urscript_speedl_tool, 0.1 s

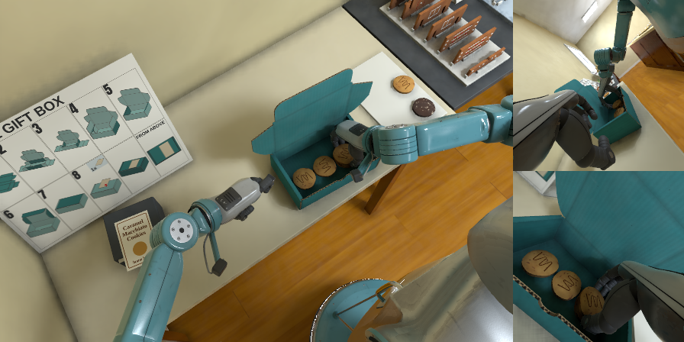R 160 872 438, 0 100 0, -49 0 87, 48, tips 15 13 124, 21 77 125, 4 76 125. L -44 781 288, 30 91 29, -66 42 -63, 22, tips 17 -21 107, 17 -73 107, 7 -44 74. Base. Camera 900, -6 91 41, 100 6 0

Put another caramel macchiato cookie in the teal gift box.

speedl(in_tool([0.000, 0.000, 0.000, 0.00, 0.00, 0.00]), a=5) # right
rq_move(166) # right
set_thumb([0.001, -0.034, 0.009]) # right
set_index([-0.003, 0.022, 0.006]) # right
set_middle([0.000, 0.000, 0.000]) # right
speedl(in_tool([0.000, 0.000, 0.000, 0.00, 0.00, 0.00]), a=5) # left
rq_move(198) # left
set_thumb([0.000, 0.000, 0.000]) # left
set_index([0.000, 0.000, 0.000]) # left
set_middle([0.000, 0.000, 0.000]) # left
set_base([0.000, 0.000, 0.00])
